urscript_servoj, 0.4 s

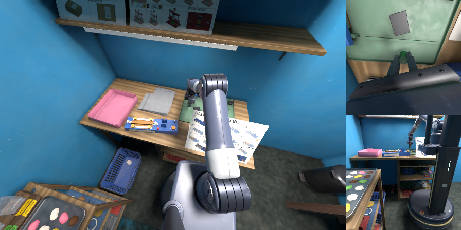R joints -18 71 52 0 56 -92, 634 188 860, 1 0 -100, -94 -34 -1, 22. Torso joints 591. Base. Head 14 56. Camera 11 172 1605, 54 14 -83, 24 -97 0
servoj([-0.3166, 1.2415, 0.9064, -0.0039, 0.9813, -1.5987])
rq_move(205)
set_torso([0.591])
set_base([0.000, 0.000, 0.0000])
set_head([0.2454, 0.9770])

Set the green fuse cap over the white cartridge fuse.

servoj([-0.4437, 1.0523, 1.2251, -0.0021, 0.8577, -2.2596])
rq_move(255)
